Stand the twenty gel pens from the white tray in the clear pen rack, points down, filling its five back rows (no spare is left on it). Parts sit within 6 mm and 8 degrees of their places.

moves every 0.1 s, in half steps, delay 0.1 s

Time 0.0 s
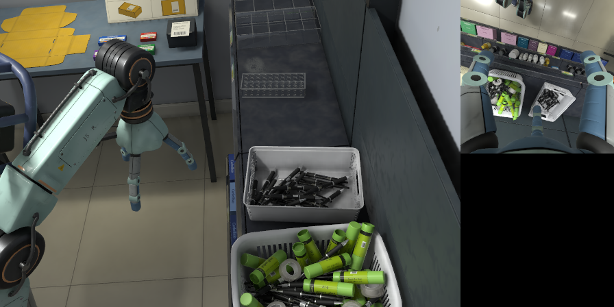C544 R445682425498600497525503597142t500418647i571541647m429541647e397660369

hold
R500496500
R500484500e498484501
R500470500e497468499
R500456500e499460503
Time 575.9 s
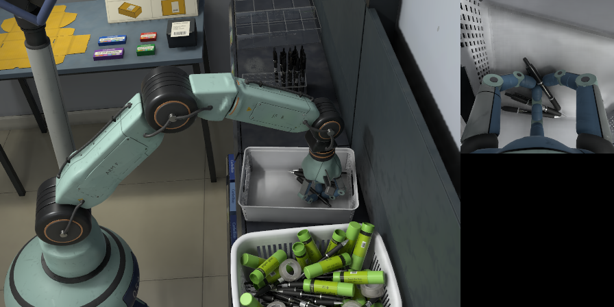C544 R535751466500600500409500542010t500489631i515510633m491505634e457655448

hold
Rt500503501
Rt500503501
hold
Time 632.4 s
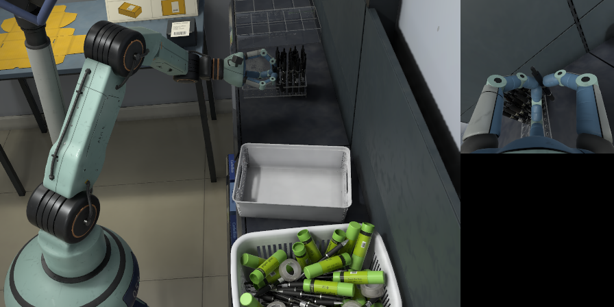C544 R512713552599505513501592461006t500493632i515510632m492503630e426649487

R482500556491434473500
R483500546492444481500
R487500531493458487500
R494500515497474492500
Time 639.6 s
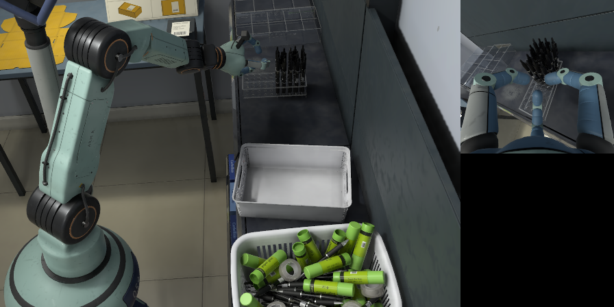C544 R503713567578543546500572431027t500478633i519511632m482511632e421639474

R495488532494532519500
R492488535492534521500
R490490537490536523500
R484494535489534525500
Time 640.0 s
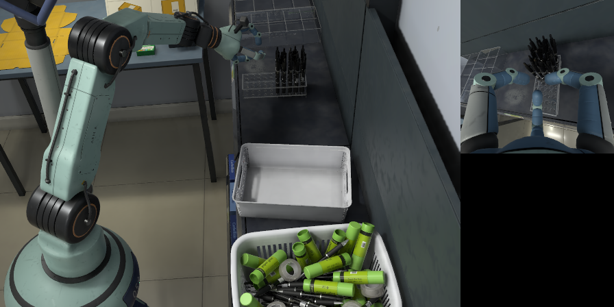C544 R502710573578557524473566430027t500478633i519511632m482511632e421646485

R481498530492528523500
R482498522494520517500
R488500515497512512500
R495500508497506506500
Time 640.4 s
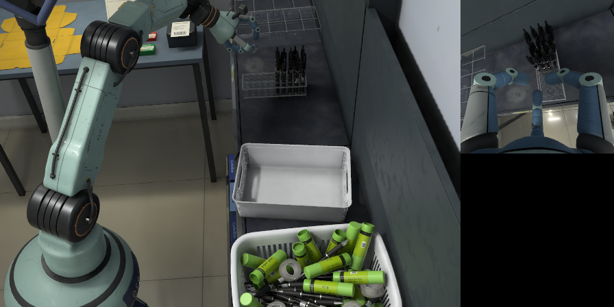C544 R498710579571570507450556434027t500478633i519511632m482511632e421654495

hold
hold
hold
R496498500t500489501i510506502m489506502
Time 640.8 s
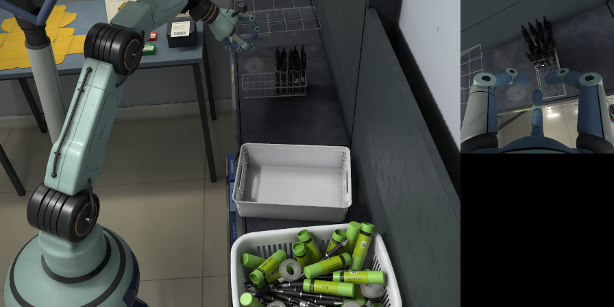C544 R497711579570571505449555434027t500478633i519511632m482511632e421655496

R490496501t500486507i518511513m481511513
R480494500t500480513i517510513
R474494499t500487511
R466492498
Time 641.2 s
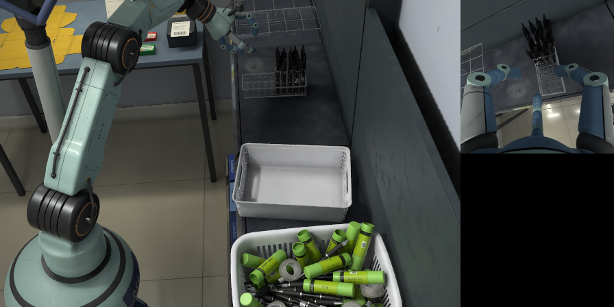C544 R493709579570571505449555434068t500459644i537521645m464521645e420653496

R462488500
R460486500
R460488500
R464490500
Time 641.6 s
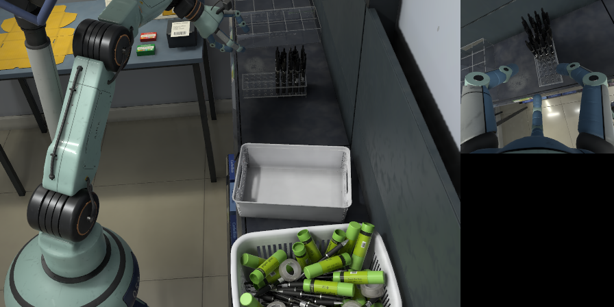C544 R485707579570571505449555434070t500457646i537522646m463522645e416650494

R470492501
R480494500
R488496501
R494498499
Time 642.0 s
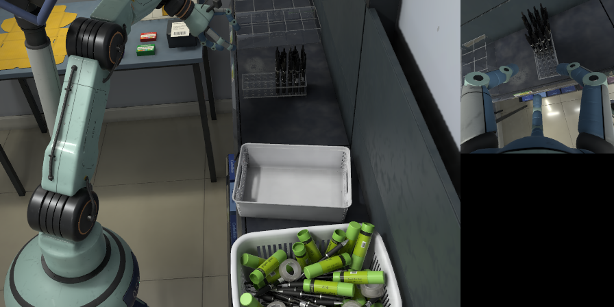C544 R480705579570571505449555434070t500457646i537522646m463522645e413649493

R498500500
hold
hold
hold
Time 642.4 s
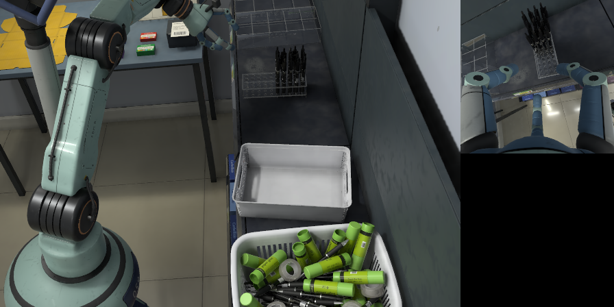C544 R480705579570571505449555434070t500457646i537522646m463522645e413649493

hold
hold
hold
hold
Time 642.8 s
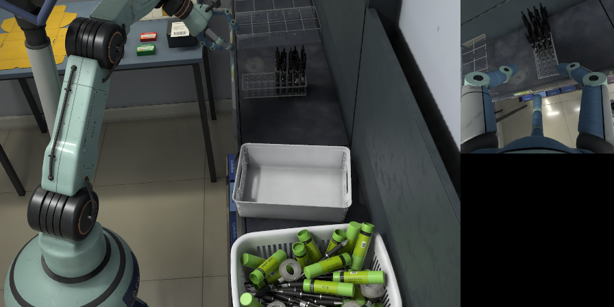C544 R480705579570571505449555434070t500457646i537522646m463522645e413649493

done
